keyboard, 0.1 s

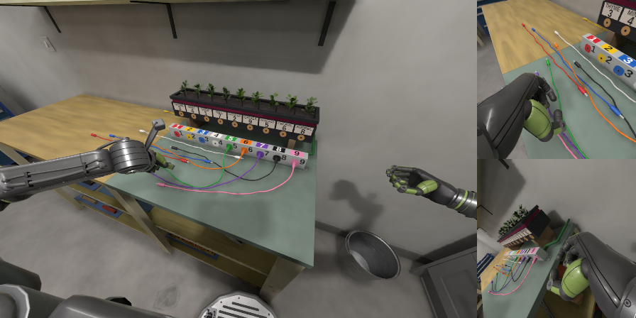R 473 387 326, -96 21 17, 17 1 98, 8, tips 17 30 106, 18 64 107, 6 44 74, -10 40 66, -22 39 60. L -254 405 411, 35 85 39, 82 -8 -56, 8, tips 18 -30 106, 18 -64 108, 6 -43 74, -10 -40 66, -21 -39 60. Base. Camera 504, 0 68 74, 100 0 0

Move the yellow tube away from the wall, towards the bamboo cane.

L> a18
